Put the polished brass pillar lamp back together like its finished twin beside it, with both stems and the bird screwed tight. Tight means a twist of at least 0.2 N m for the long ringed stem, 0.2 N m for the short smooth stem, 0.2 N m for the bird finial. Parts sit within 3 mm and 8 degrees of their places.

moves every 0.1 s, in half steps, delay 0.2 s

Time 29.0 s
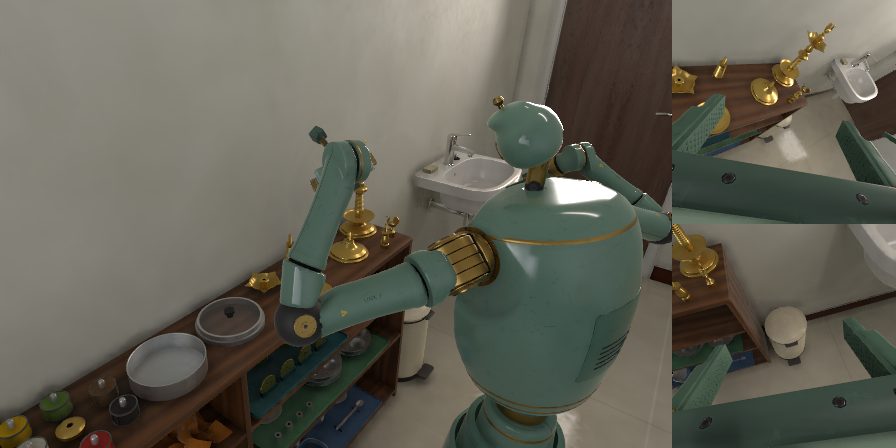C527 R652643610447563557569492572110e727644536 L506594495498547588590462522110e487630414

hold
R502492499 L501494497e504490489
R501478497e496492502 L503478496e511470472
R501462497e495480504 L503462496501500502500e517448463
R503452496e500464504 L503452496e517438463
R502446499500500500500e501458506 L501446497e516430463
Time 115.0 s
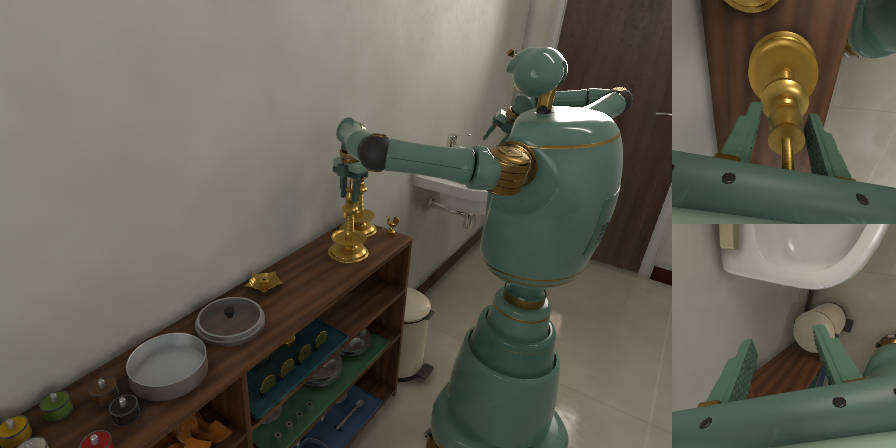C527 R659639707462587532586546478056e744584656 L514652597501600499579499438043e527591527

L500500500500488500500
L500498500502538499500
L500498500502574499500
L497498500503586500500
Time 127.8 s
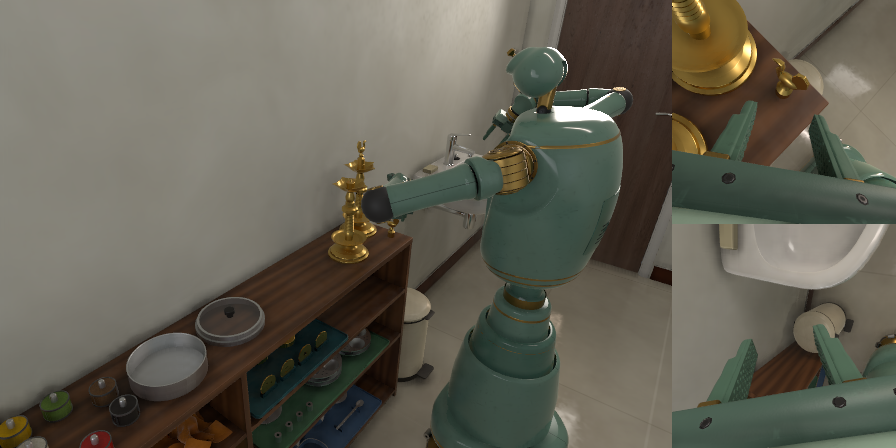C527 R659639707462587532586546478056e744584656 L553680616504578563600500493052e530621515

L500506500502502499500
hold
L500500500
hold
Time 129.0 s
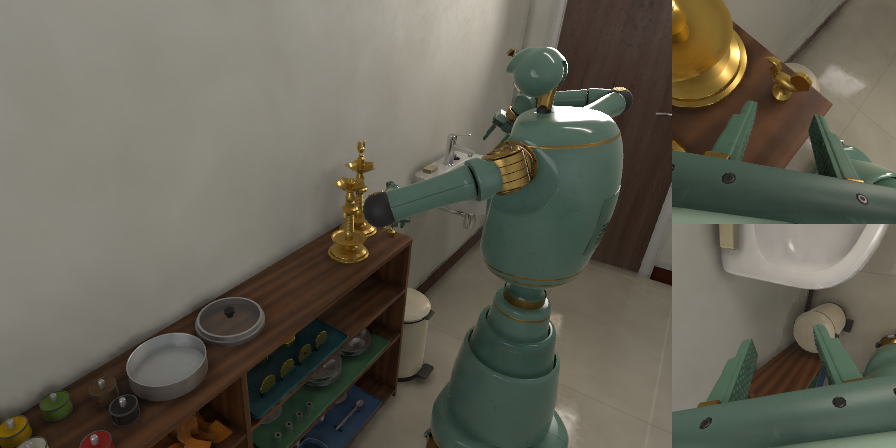C527 R659639707462587532586546478056e744584656 L553685618509575565599500487052e531624516

L498530520
L502542534
L505550542
L507546538
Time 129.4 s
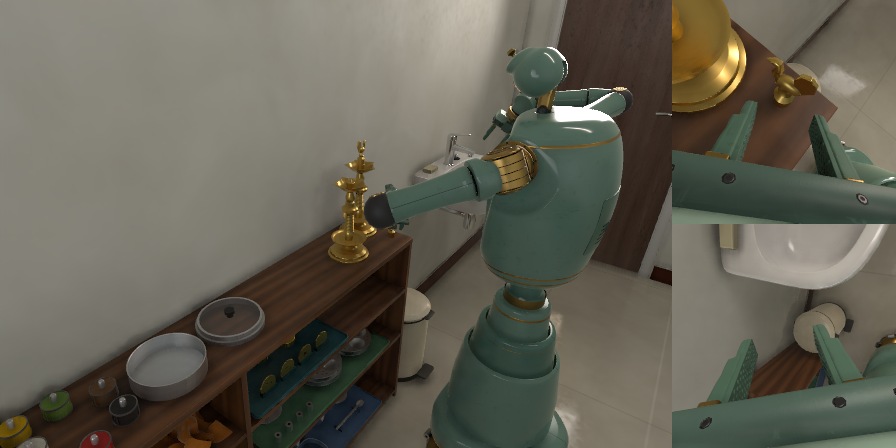C527 R659639707462587532586546478056e744584656 L553690622509575565599500487052e531626518

L505536529
L502524522
L502518516501500502460
L503508507500502503460
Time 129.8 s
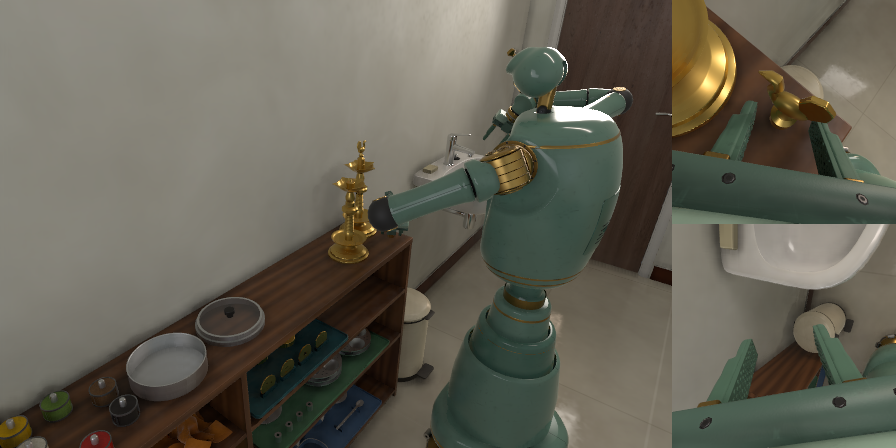C527 R659639707462587532586546478056e744584656 L554699630509575565599500487052e535633527

L501502502500502503460
L500498500500502500490
L499498498500500500490
L500498500500500500490
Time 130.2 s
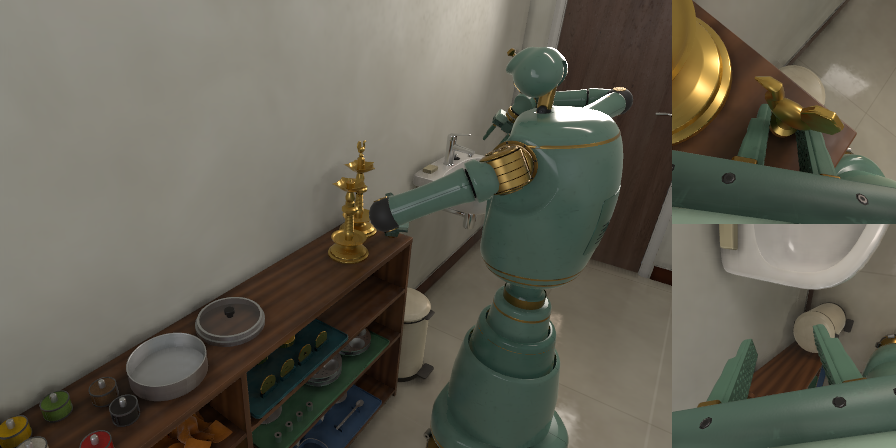C527 R659639707462587532586546478056e744584656 L554701631509576565599501486025e536634530

hold
hold
hold
L499478498e493484498
L499454496501500502500e487472493
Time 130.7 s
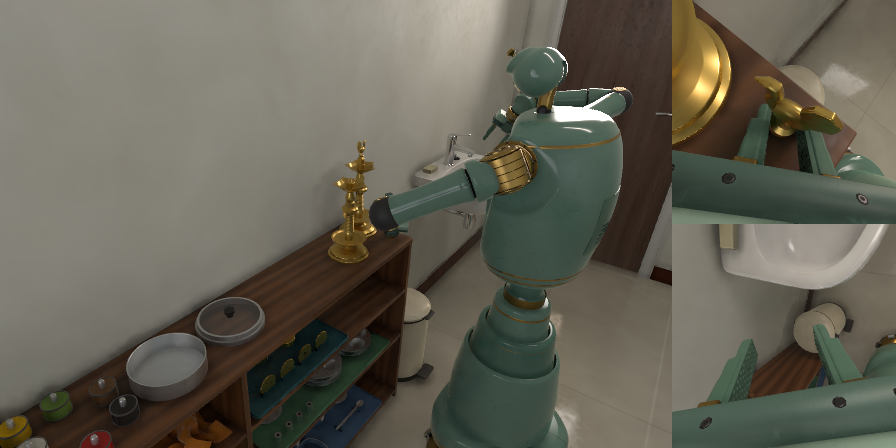C527 R659639707462587532586546478056e744584656 L554701631509576565599501485025e536634530

L503428485499502506500e479460483
L509408473499504508500e474448474
L510398461497508512500
L510396451497510515500
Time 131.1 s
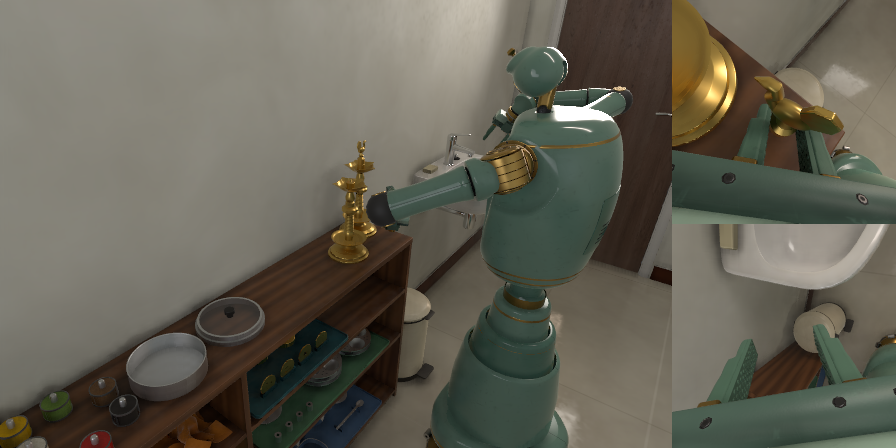C527 R659639707462587532586546478056e744583656 L555692630508576565599503485025e533628528

L510396446497512515500
L506396444496514514500
L495398443493516511500
L482400440493518508500
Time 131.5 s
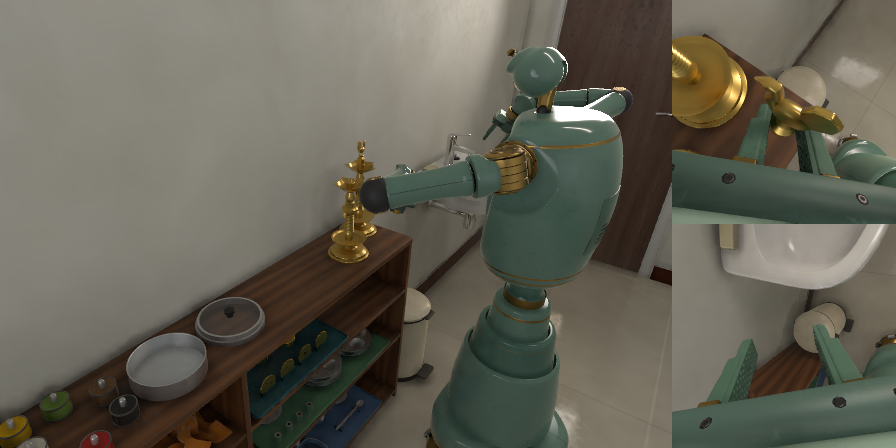C527 R659639707462587532586546478056e744584656 L557669619504577563597514478025e528614519

L468406441494522502500
L455410444495526497500
L440418448497528493500
L427426451496530488500
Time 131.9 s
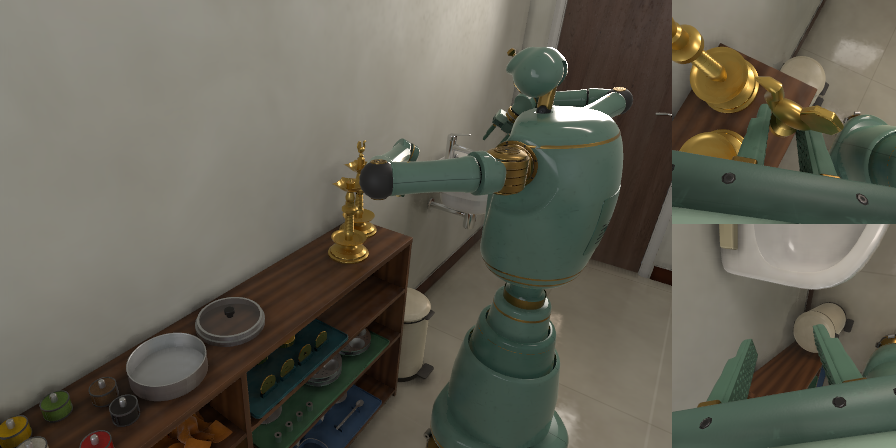C527 R659639707462587532586546478056e744584656 L553648606507580559592518464025e527599505

L416440452497532484500
L410456454499532483500
L411474459500528484500
L417488464499526486500
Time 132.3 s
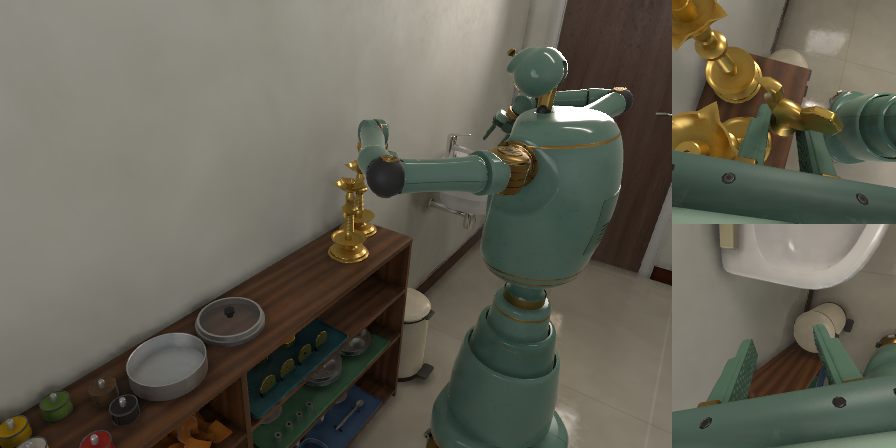C527 R659639707462587532586546478056e744584656 L538632595527580553582510444025e530593494

L435498473498520488500
L456500484499512493500
L479500493500506497500
L495500497
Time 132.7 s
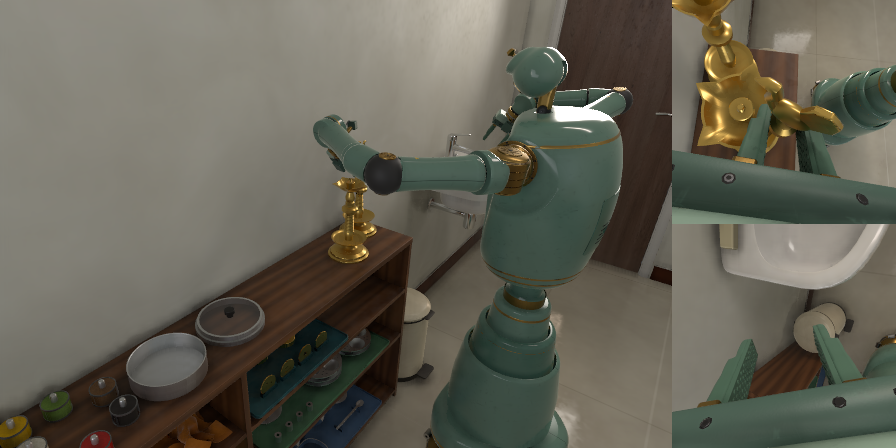C527 R659639707462587532586546478056e744584656 L521628587545576546570502429025e529593498

hold
hold
L496500524
L491502546498500501500e492490545
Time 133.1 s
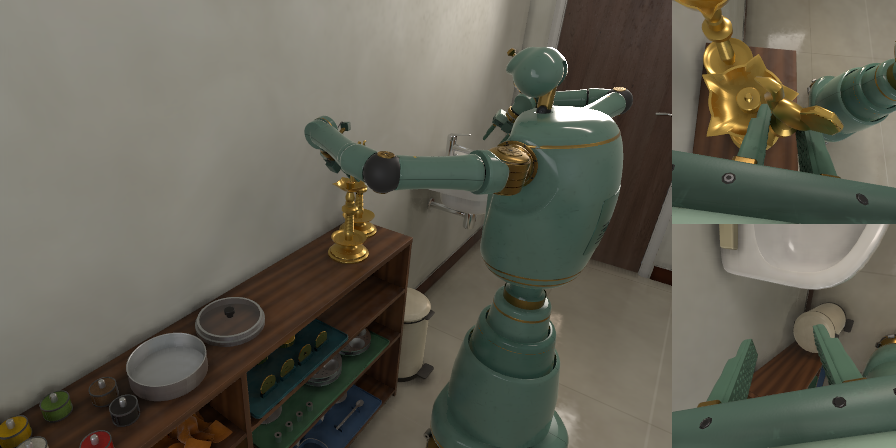C527 R659639707462587532586546478056e744584656 L518629586547576545568501427025e529593500

L490508554
L493510549
L497512528
L498510507
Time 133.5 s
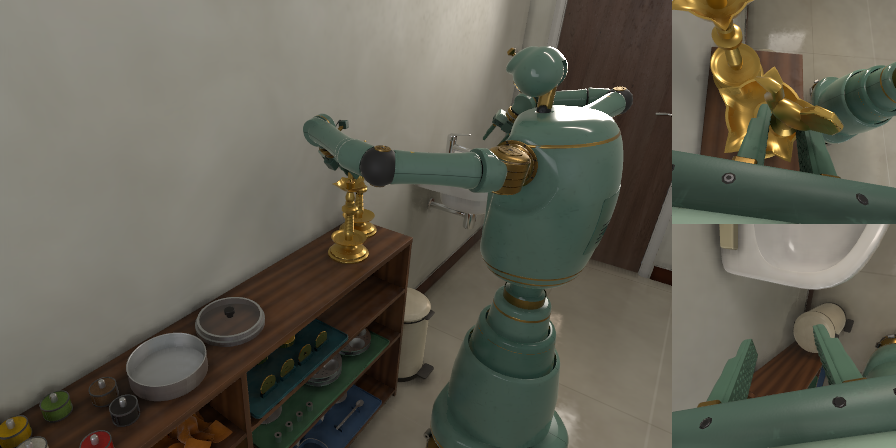C527 R659639707462587532586546478056e744583656 L516630594547576544568500427025e527592508

L499510498
L502512499
hold
hold
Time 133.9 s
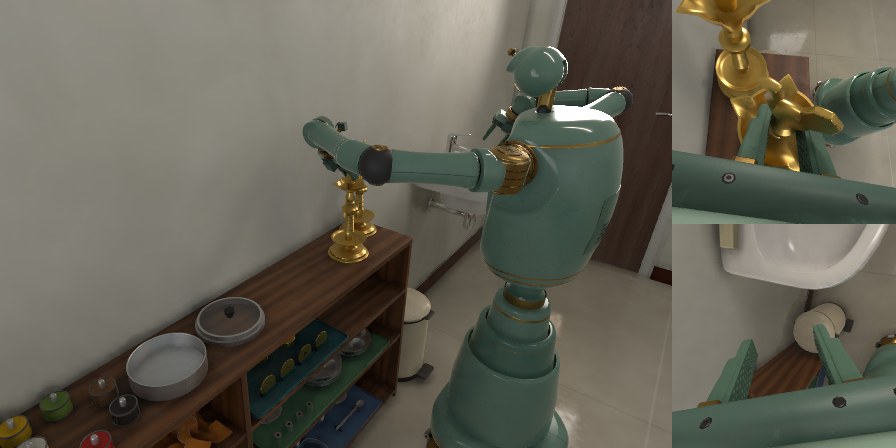C527 R659639707462587532586546479056e744583656 L516633598547576544568501427025e527593512

hold
L500500500500500500540
L500500500500500500540
L500500500500500500540
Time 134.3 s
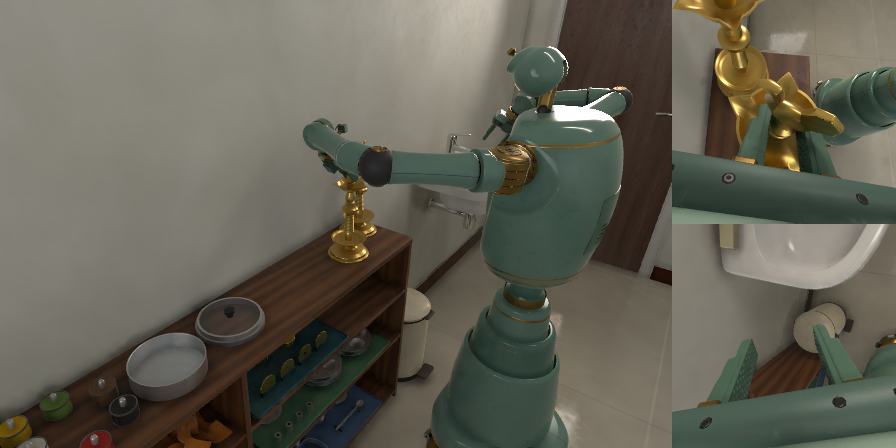C527 R659639707462587532586546478056e744583656 L516634598547576545568501427025e527594511

L502500499500500500512
hold
hold
L500500500492500509500
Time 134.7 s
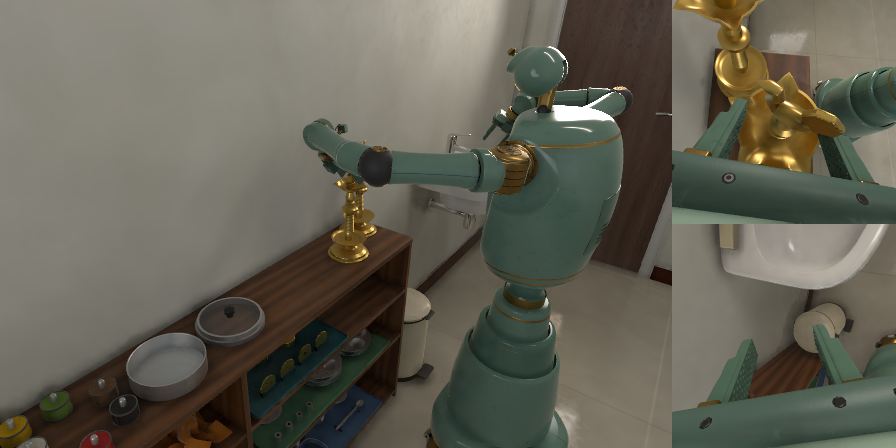C527 R659639707462587532586546478056e744583656 L516634598547576545568501427070e527594511

L499500498479500522500
L497500500468480528500
L494500502463442527500
L493498501462416526500
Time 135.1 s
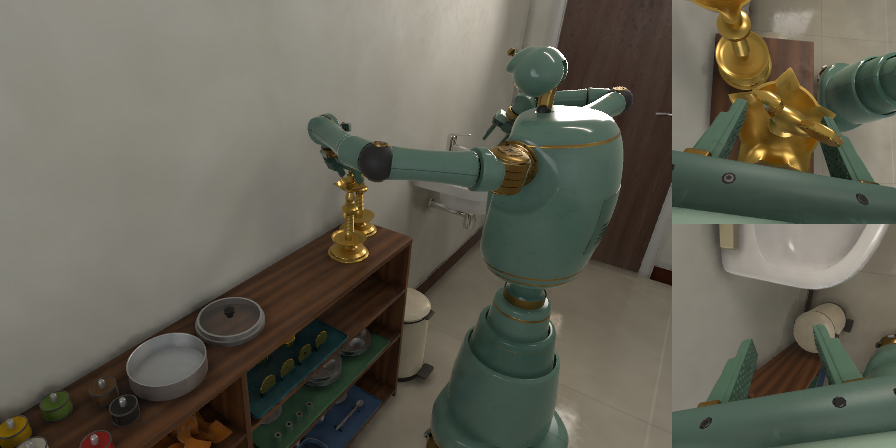C527 R659639707462587532586546478056e744583656 L516634598537585537570500429070e527591513

L495496497459410520500
L498496494456408512500
L501496494454408503500
L502496496465408498500
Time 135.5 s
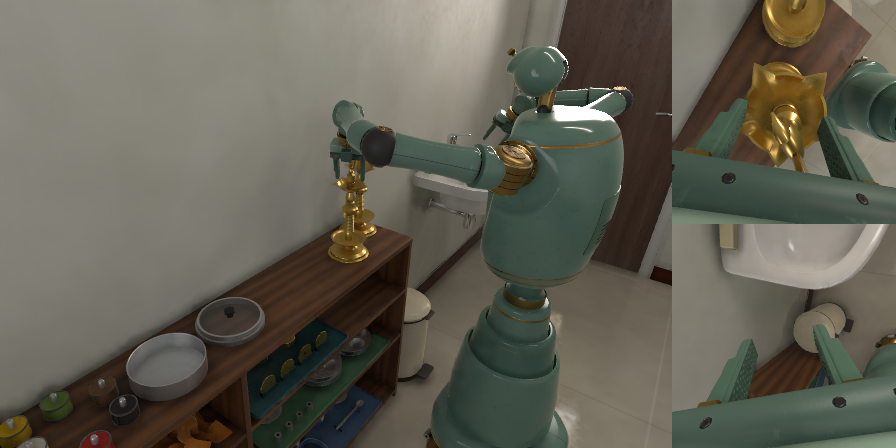C527 R659639707462587532586546478056e744583656 L514634597504598520599499483070e528583515

L503496498485408497500
L503500498497408500500
L500500497500408500500
L500500500500408500500
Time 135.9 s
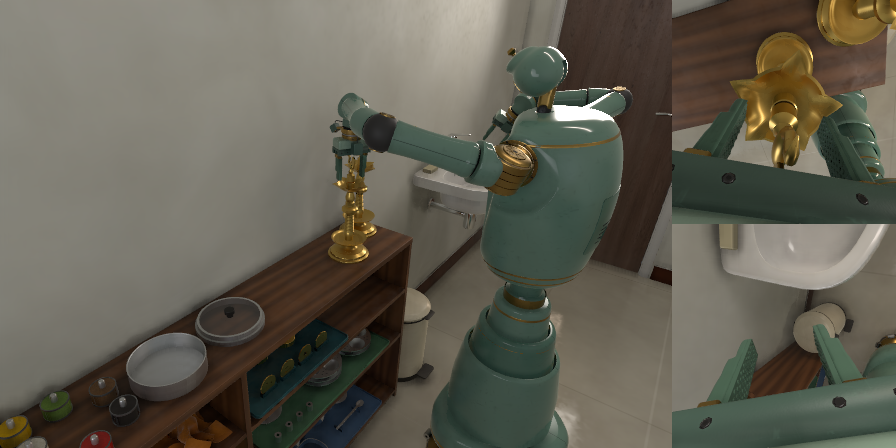C527 R659639707462587532586546478056e744583656 L515634597500600500586500552070e529578526

L501498502500408503500
L502500499500408503500
L502500499500410500500e503502500
L502500499502410499500
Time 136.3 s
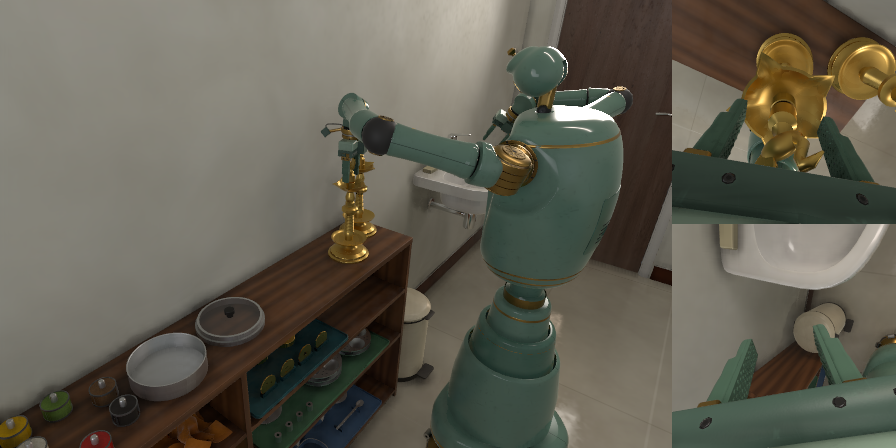C527 R659639707462587532586546478056e744583656 L515634597499600500531500595070e529580526

L500498500501408502500
L500500500500408500500
L502500499500408500500
L502500499500408500500
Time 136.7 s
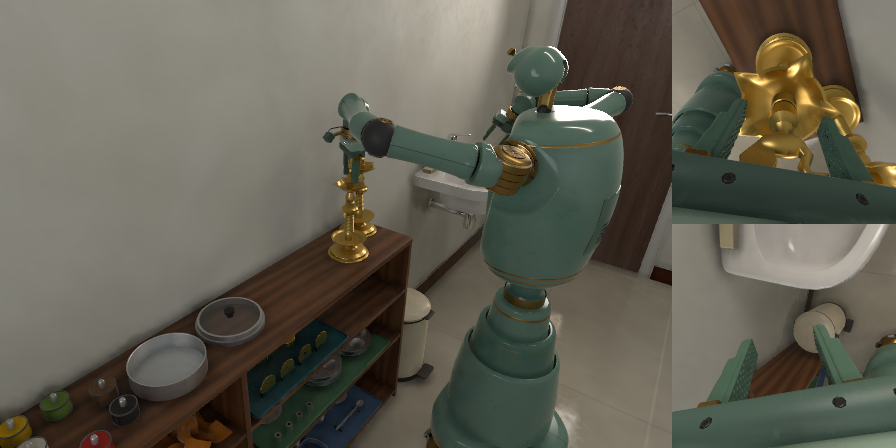C527 R659639707462587532586546478056e744583656 L515634597500600500462500592070e528581526

L500498500501410502500
L502500499500410500500
L502500499500410500500
L500500500498410501500
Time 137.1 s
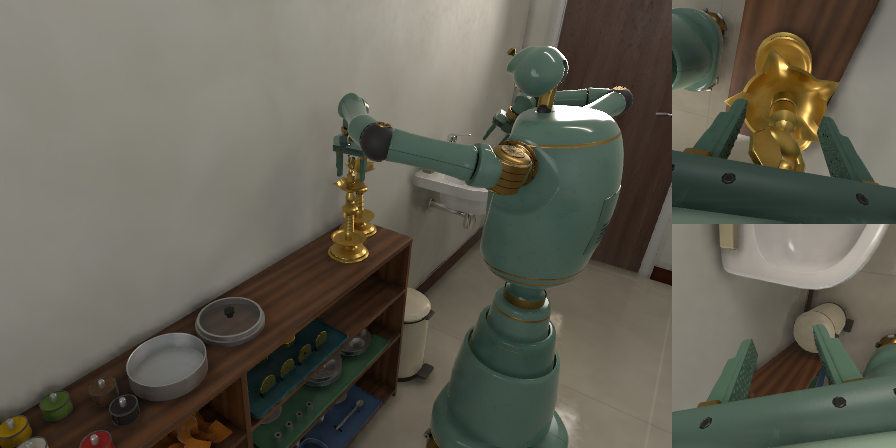C527 R659639707462587532586546478056e744583656 L515634597500600500411500545070e528583526

L500500500500408500500
L500498500501430502460
L502498499500468500460
L502500499500494500460
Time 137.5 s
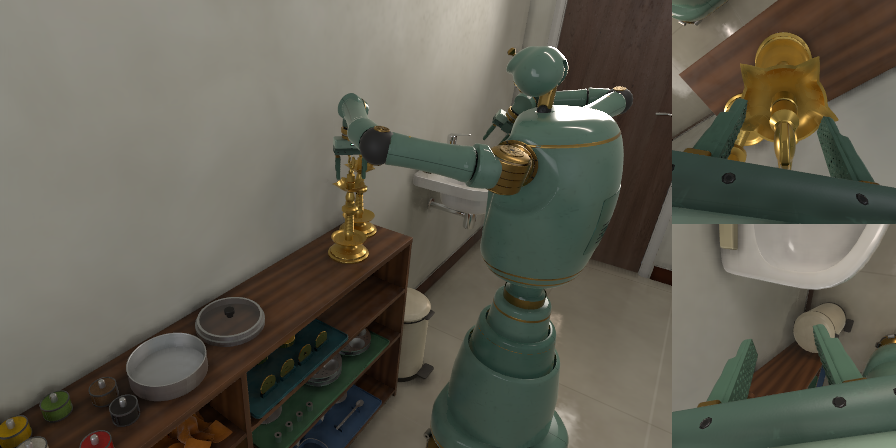C527 R659639707462587532586546478056e744583656 L515634597500600500402500479069e528586527

L500500500500502500470
hold
hold
hold
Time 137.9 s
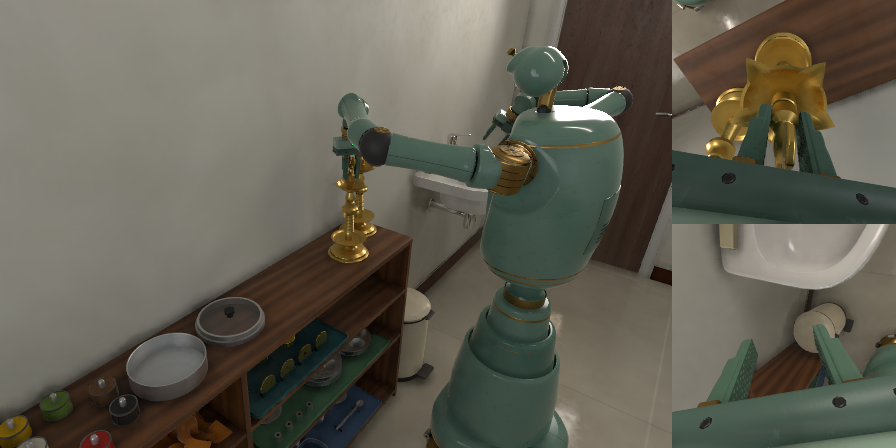C527 R659639707462587532586546478056e744583656 L515634597500600500404500472025e527586526

hold
L502500499500550500500
L500500500500600500500
L499500498499614498500
L499500498499616498500
L499500498499616498500
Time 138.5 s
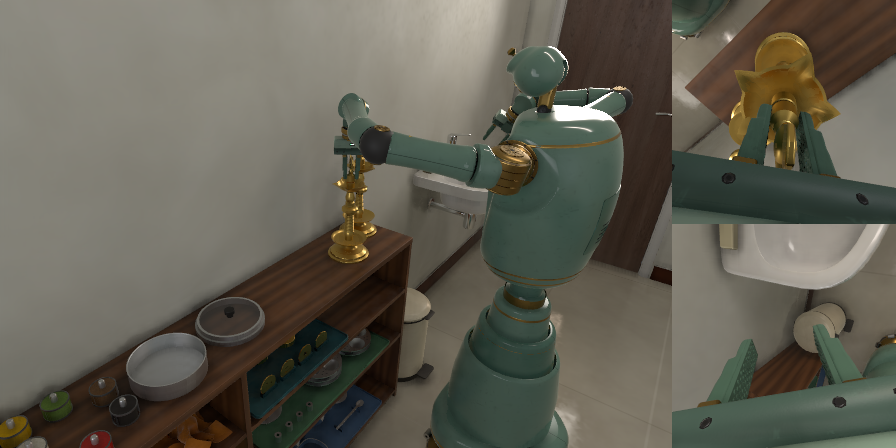C527 R659639707462587532586546478056e744583656 L515634597500600500400500509025e528585526

L499500498499618498500
L499500498499616498500
L497498500500616500500
L497498500500616500500
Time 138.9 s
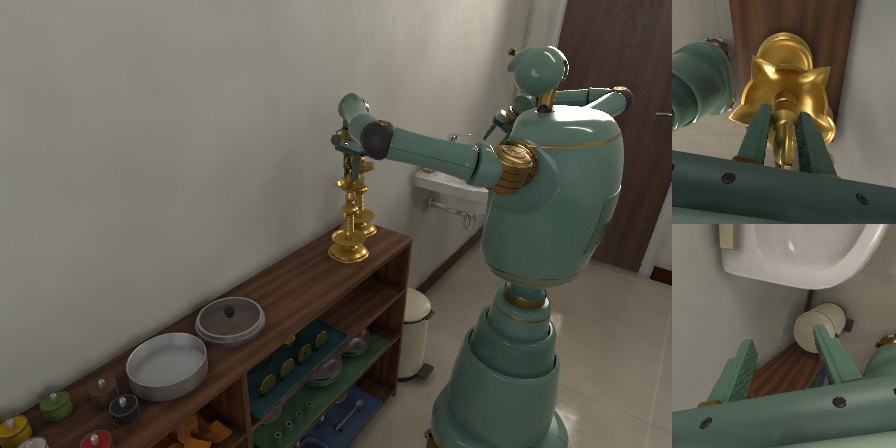C527 R659639707462587532586546478056e744583656 L515634597500600500445500584025e528582526

L497498500500616500500
L497498500500616500500
L497498500500616500500
L497498500500616500500
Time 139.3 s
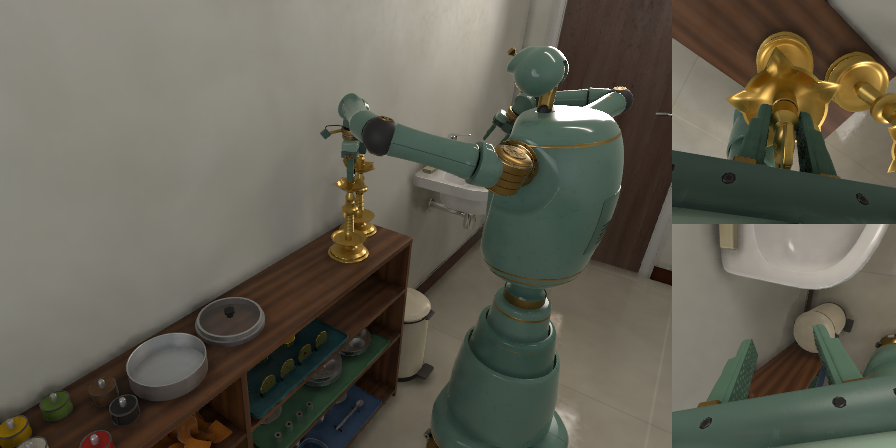C527 R659639707462587532586546478056e744583656 L515634597500600500531500595025e529579526

L498498501500616500500
L498498501500616500500
L498498501500618500500
L498498501500616500500
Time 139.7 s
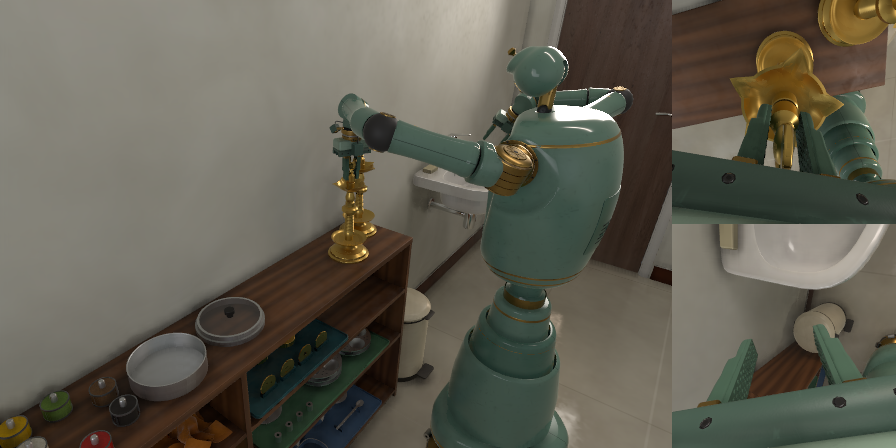C527 R659639707462587532586546478056e744583656 L515634597500600500594500535025e529577526

L498498501499616498500
L498498501499616498500
L498498501500616500500
L500498500500618500500
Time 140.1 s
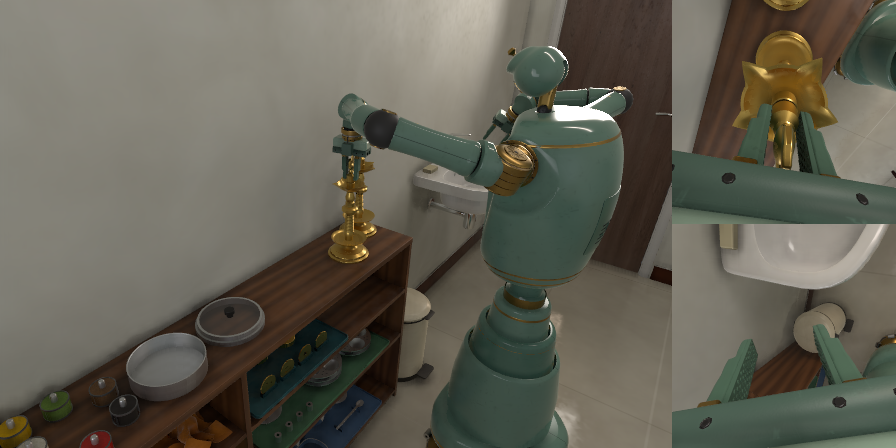C527 R659639707462587532586546478056e744583656 L515634597500600500585500448025e530575527

L500498500499618498500
L500498500499616498500
L500498500499608498540
L500498500500566500540
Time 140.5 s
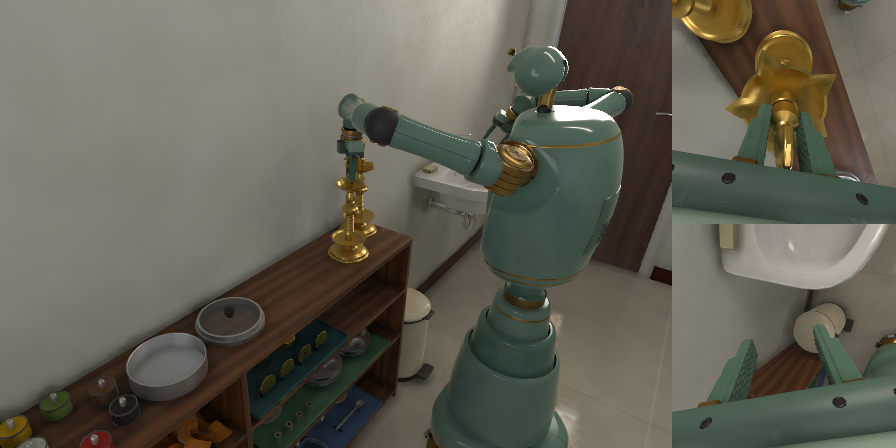C527 R659639707462587532586546478056e744583656 L515634597500600500512500401025e530574527

L500498500500512500540
L499500498498450501500
L502500499498404501500
L502498499500386500500
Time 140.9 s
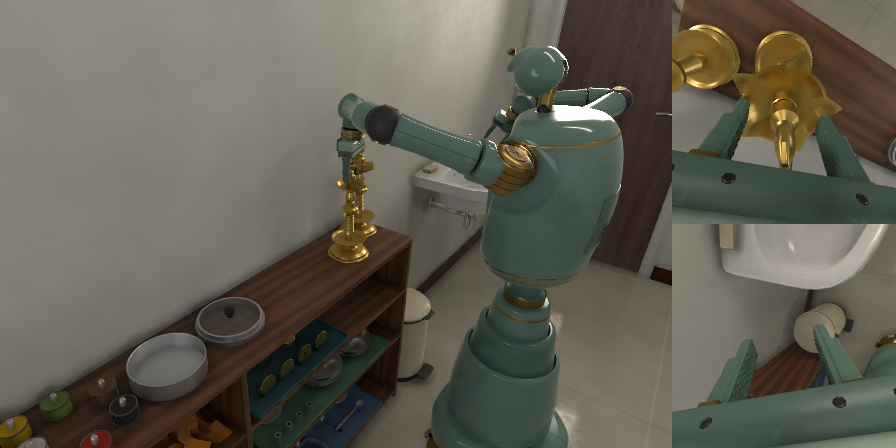C527 R659639707462587532586546478056e744583656 L515634597500600501464501407069e531573527

L499500498501384502500
L499500498501384502500
L502500499501386502500
L502500499501384502500
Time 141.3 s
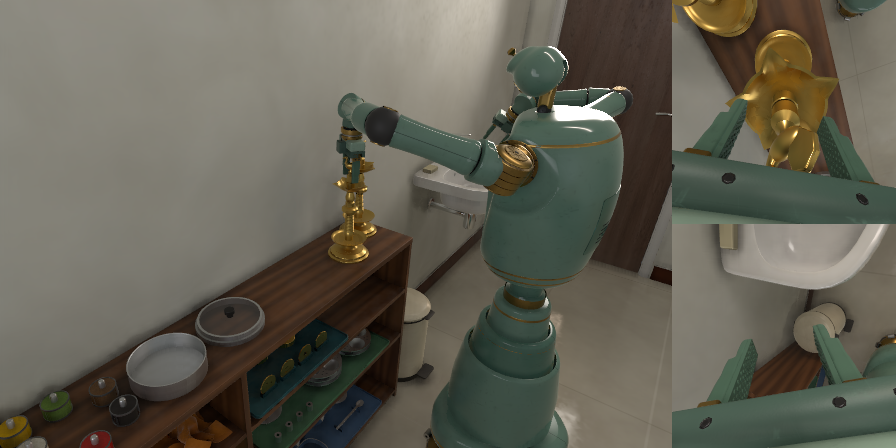C527 R659639707462587532586546478056e744583656 L514634597500600500543500410070e530574527

L503500500501384502500
L500498500501384502500
L500500500501382502500
L500500500501384502500
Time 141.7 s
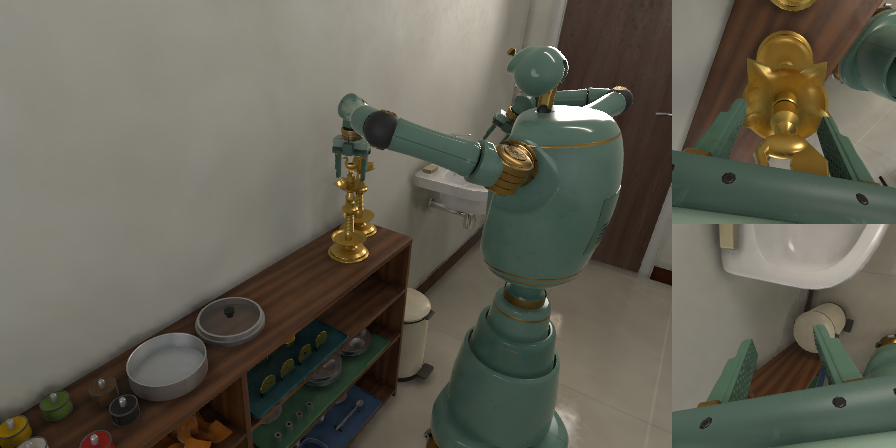C527 R659639707462587532586546478056e744583656 L515634597500600500597500476070e530576527

L502500499500386500500
L502498499500384500500
L499498498501392502460e500500500
L500500500501436502460
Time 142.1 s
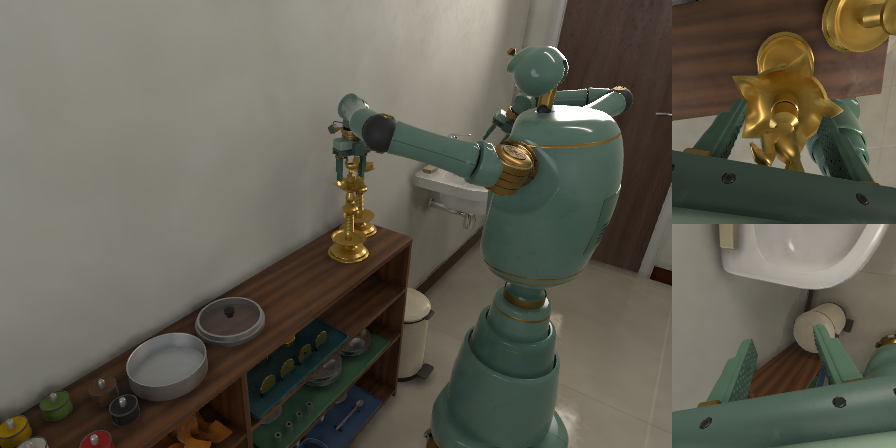C527 R659639707462587532586546478056e744583656 L515634597500600500579500561070e529578526

L502500499500488500460
L502498499500548500483
L500498500500596500500
L500498500499614498500
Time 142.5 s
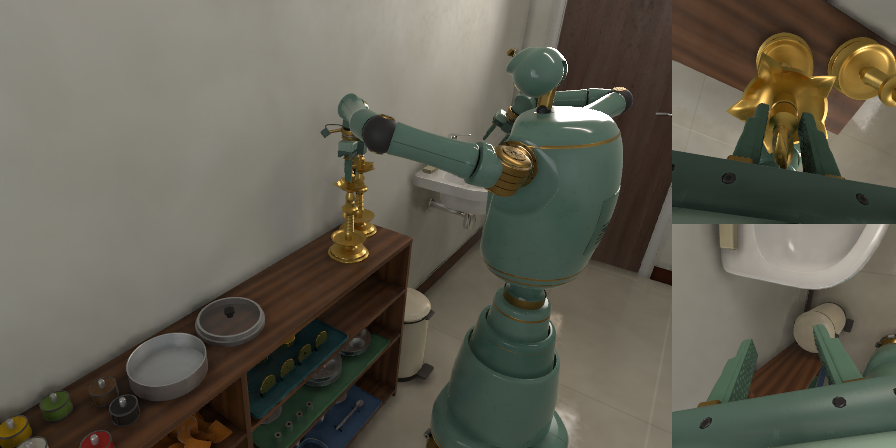C527 R659639707462587532586546478056e744584656 L515634597500600500541500591028e529579526

L500498500499616498500
L499498498500616500500
L499498498500616500500
L499498498499616498500
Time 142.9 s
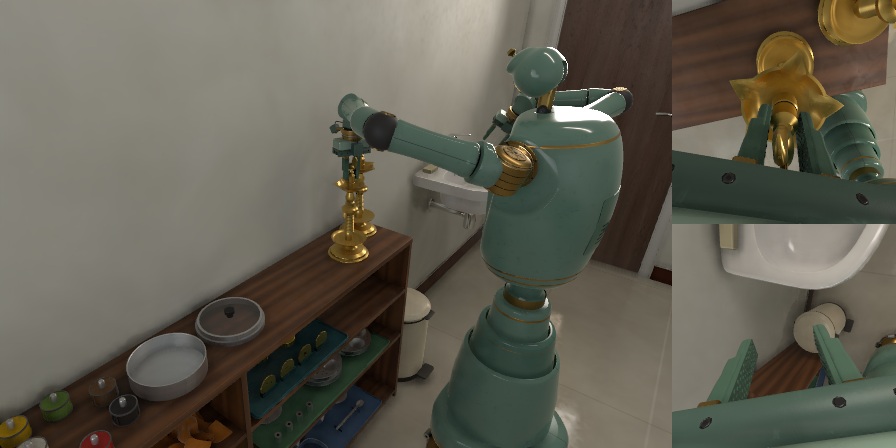C527 R659639707462587532586546478056e744584656 L515634597500600500594500534025e530577527

L499498498499616498500
L499498498499616498500
L499498498499616498500
L497498500499616498500
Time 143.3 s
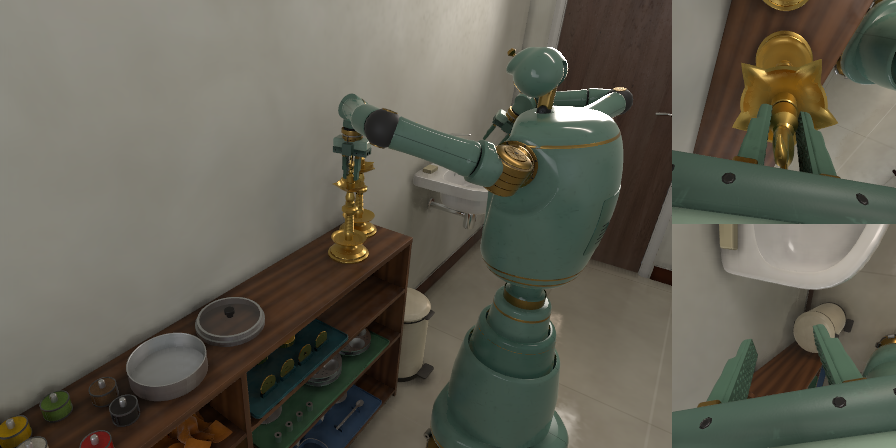C527 R659639707462587532586546478056e744584656 L515634597500600500585500448025e530575527

L497498500499618498500
L497498500500616500500
L497498500498608501540
L497498500498564501540
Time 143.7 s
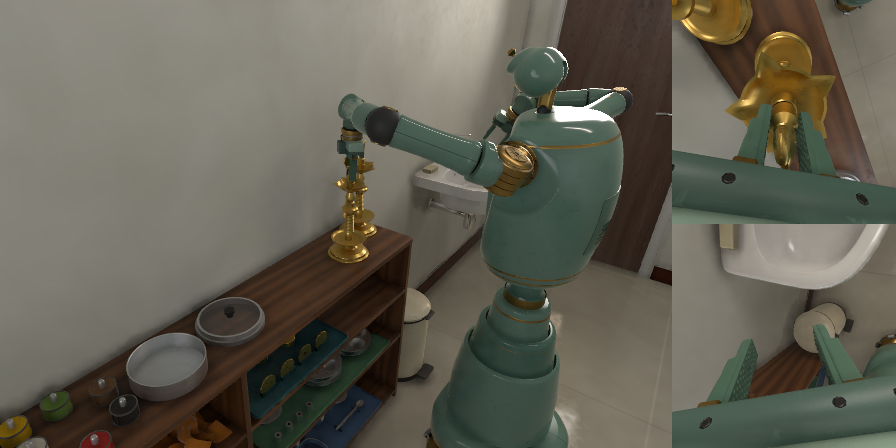C527 R659639707462587532586546478056e744584656 L515634597500600500512500401025e530574527

L497498500500512500540
L500500500500452500515
L502500499500404500500
L502500499501386502500
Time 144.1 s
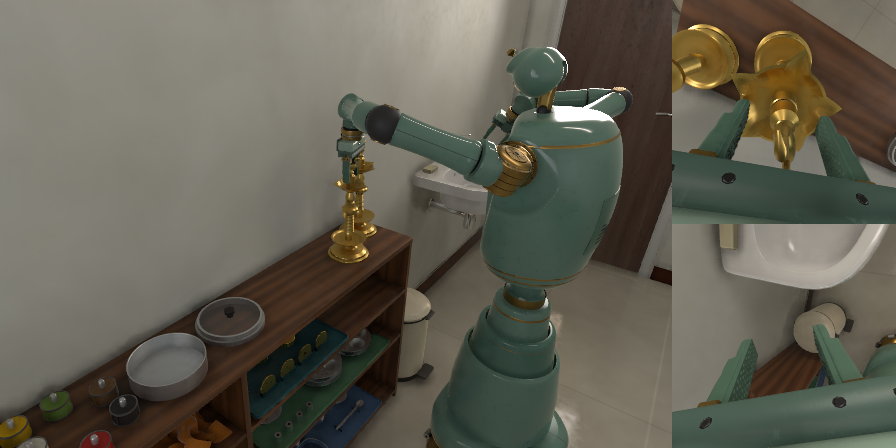C527 R659639707462587532586546478056e744584656 L515634597500600500463500407065e531573527

L500498500501384502500
L500498500500386500500
L502500499500384500500
L502500499501384502500
